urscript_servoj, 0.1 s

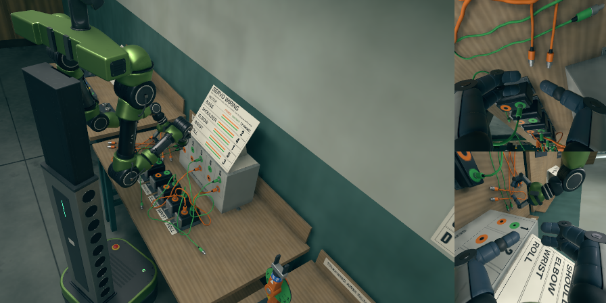R joints 6 -18 132 17 -97 -59, 438 -118 319, 53 71 -46, 16 44 88, 30, tips 0 -24 129, 12 23 130, -12 23 131. L joints -10 9 80 31 -65 139, 529 77 115, -14 -7 -99, 68 -73 -4, 28, tips 0 23 129, 12 -22 130, -12 -22 131. Torso joints 824. Base. Camera -696 -1148 1359, 69 43 -59, 59 -80 11
servoj([0.0994, -0.3076, 2.3038, 0.2969, -1.6975, -1.0310]) # right
rq_move(194) # right
set_thumb([0.000, -0.024, 0.129]) # right
set_index([0.012, 0.023, 0.130]) # right
set_middle([-0.012, 0.023, 0.131]) # right
servoj([-0.1726, 0.1580, 1.3997, 0.5380, -1.1321, 2.4211]) # left
rq_move(199) # left
set_thumb([0.000, 0.023, 0.129]) # left
set_index([0.012, -0.022, 0.130]) # left
set_middle([-0.012, -0.022, 0.131]) # left
set_torso([0.824])
set_base([0.000, 0.000, 0.0000])

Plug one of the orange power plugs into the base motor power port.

servoj([0.0992, -0.3072, 2.3031, 0.2982, -1.6974, -1.0307]) # right
rq_move(193) # right
set_thumb([0.000, -0.024, 0.130]) # right
set_index([0.012, 0.024, 0.130]) # right
set_middle([-0.012, 0.024, 0.131]) # right
servoj([-0.1718, 0.1904, 1.1886, 0.5940, -0.9768, 2.3048]) # left
set_index([0.012, -0.022, 0.131]) # left
set_base([0.000, 0.000, 0.0003])
